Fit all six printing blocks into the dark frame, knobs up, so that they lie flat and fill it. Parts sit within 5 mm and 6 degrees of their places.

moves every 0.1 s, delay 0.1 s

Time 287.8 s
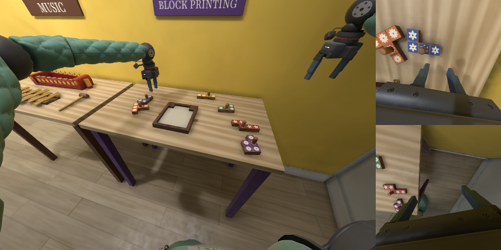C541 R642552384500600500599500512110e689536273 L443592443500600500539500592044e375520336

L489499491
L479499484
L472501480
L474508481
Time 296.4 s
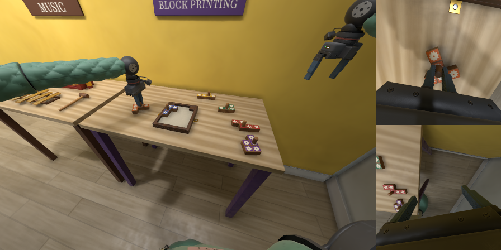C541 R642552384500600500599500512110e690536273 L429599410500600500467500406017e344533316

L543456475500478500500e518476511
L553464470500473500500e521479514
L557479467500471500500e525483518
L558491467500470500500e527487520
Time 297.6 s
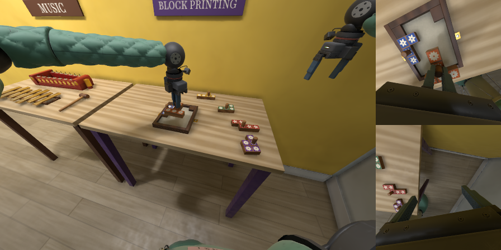C541 R642552384500600500599500512110e689535274 L488585377499600500566500425017e371515333

L500525499
L499517499e505509506
L500507498e507504505
L500502498
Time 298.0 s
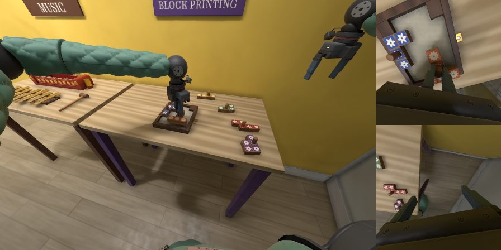C541 R642552384500600500599500512110e689535273 L489594377500600500567500426017e372518334

hold
hold
hold
hold
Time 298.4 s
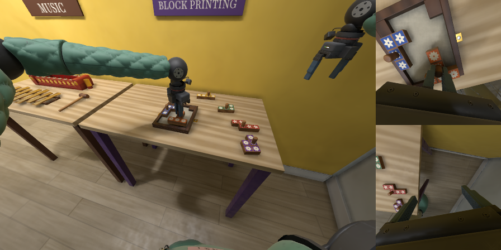C541 R642552384500600500599500512110e689535274 L489595377500600500567500426017e371519334

L499500499500499500500
L499502499
L499506498
L500509497
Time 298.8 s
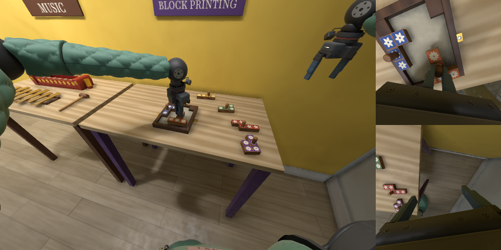C541 R642552384500600500599500512110e689535274 L489596377500600500568500426017e371520334

L500509497
L500506498500500500513
hold
hold
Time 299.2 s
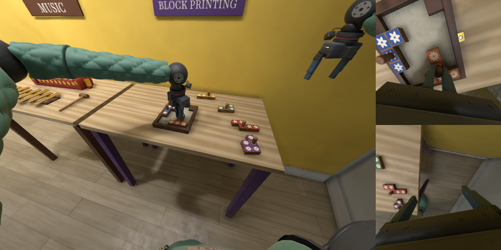C541 R642552384500600500599500512110e689535274 L489600376500600500568500426028e372521335

hold
hold
L499496499
R498498498500500500484 L499492499
R496500496500502500500 L500484499
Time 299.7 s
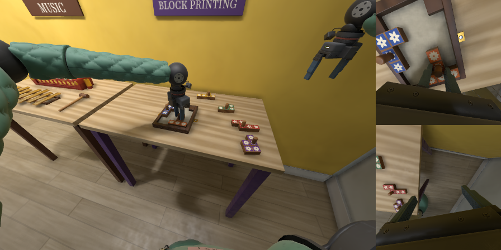C541 R642552384500600500599500512106e689535274 L489599376500600500568500426030e371521335

R491504493500506500471 L499478499e503490499
R478512485500515500500 L497475502
R464519476500525500483 L492474506
R453523469500533500500 L482474518
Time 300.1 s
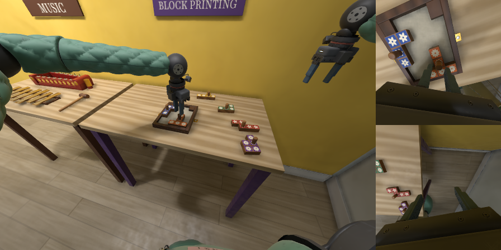C541 R633557379500600500600500491060e690539272 L488589378500600500568500426030e370516333

R446524466500537500484 L471474530
R443525463500539500500 L462474540e489497492
R443525463500540500500 L457474545e491497493
R443525462500540501500 L455473548e494498495
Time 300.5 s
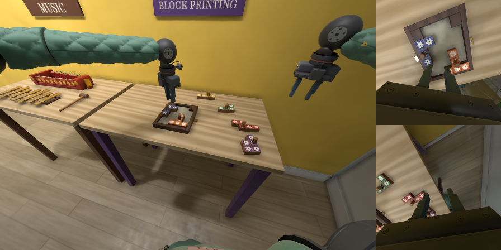C541 R611568364501600500580499440044e691541271 L474579393500600499568499426030e365514328

R442526462500540501500e497490509 L454473549
R443525463500539501500e494486515 L456475548
R443525462500540501500e492482519 L454474549
R446525465500538501500e489478524 L455475548
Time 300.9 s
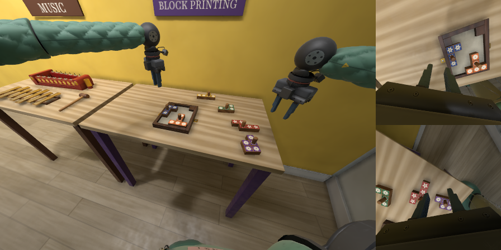C541 R588579349501600500534500406044e689537275 L455568414501600499568499426030e363513327

R450525468500535501500e488478527 L455473548
R463525476500525501500e490490525 L460474542
R478522485500515501500e493500519 L468476534
R490515492500507501500 L481481521
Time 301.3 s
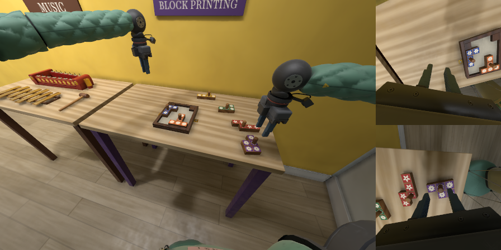C541 R573590339500600500497500400044e686532283 L439558432501600499568499426030e367512328

R496508496 L491487510
R499503498 L496494502
R499500499500500500500 L497497500
hold
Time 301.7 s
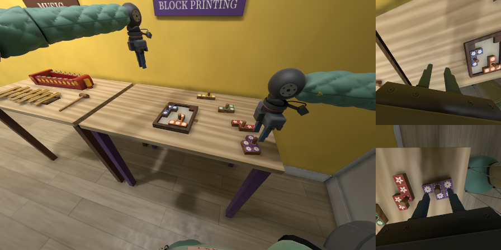C541 R572593338500600500495500400044e686533284 L436555435500600500568500426030e367511328

L499499499
hold
R499498499
R499497499
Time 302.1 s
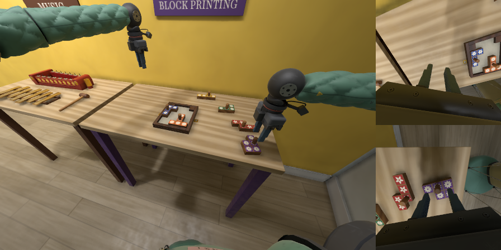C541 R572593338500600500495500400044e686533284 L436555435500600500568500426030e367511328

R498496498 L500498498
hold
hold
hold
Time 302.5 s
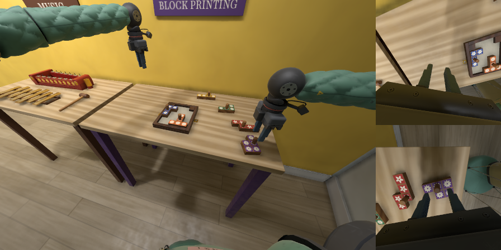C541 R572592338500600500495500400044e686533284 L436555435500600500568500426030e367511328

R500505499
R500512500
R500519500
R500521500500500500492e499511507
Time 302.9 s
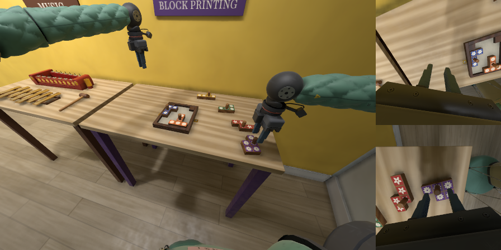C541 R572597338500600500495500400044e686534285 L436555435500600500568500426030e367511328

R500517499e498511507 L499499499
R500510499500500500460
R499503499500500500464
hold
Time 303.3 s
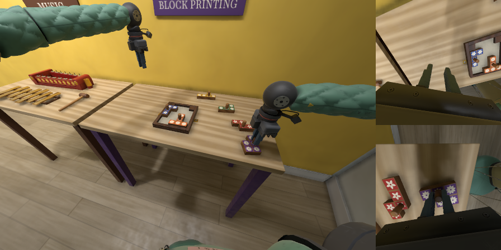C541 R572602338500600500495500400017e686537285 L436555435500600500568500426030e367511328

hold
hold
R496497500500501500500
R490491503
R475481510500502500500
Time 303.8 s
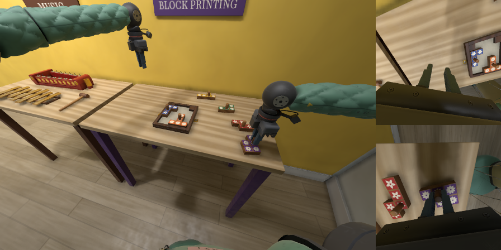C541 R570601339500600500494500400017e685536287 L436555435500600500568500426030e367511329

R461472516500503500500
R448467521500503500500e458452559
R441466524500504500500e450450561
R437466525501505500500e445454559
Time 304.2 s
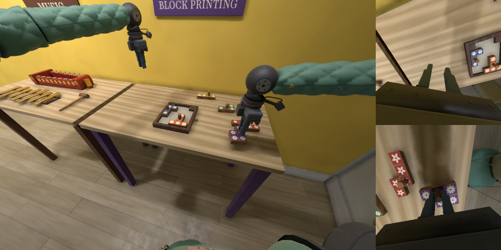C541 R551589347500600499489499401017e669518309 L436555435500600500568500426030e367511328

R438469525501505500500e443463555
R440478525500504501500e443469549
R438487526500504501500e439475549
R438494526501505501500e438482546
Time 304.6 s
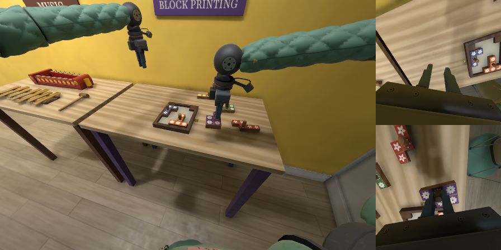C541 R525580358500600499483499402017e645503329 L437555435500600500568500426030e368511328

R439498526501505500500e439489543
R440499525500504500500e437493540
R440499525500504501500e437495536
R440500526501504501500e437499533
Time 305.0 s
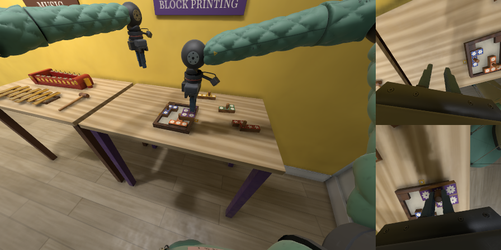C541 R500580369501600499476499403017e620497344 L437555434500600500568500426030e368511328

R442503525501505501500e439503530
R449510522501504500500e445509527
R459517518501503500500e454513523
R476522511e470516517
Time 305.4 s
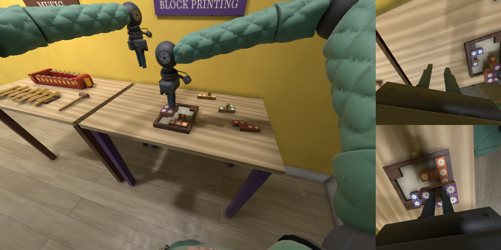C541 R478585378501600500471500404017e598498354 L437555434500600500568500426030e368511328

R490522505500501501500e484517512
R499516502
R502509500
R502503500
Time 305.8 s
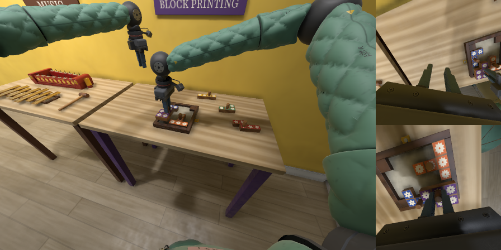C541 R475592380500600499470499405017e594501357 L437555434500600500568500426030e368511327

R501501499
R501500499
hold
hold
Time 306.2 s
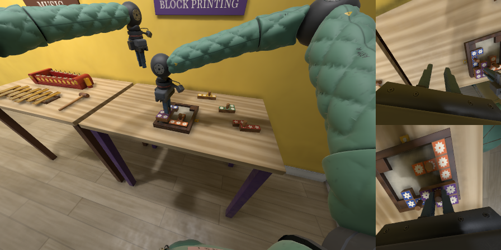C541 R475593380500600499470500405017e594501357 L437555434500600500568500426030e368511327

hold
hold
hold
R503499499
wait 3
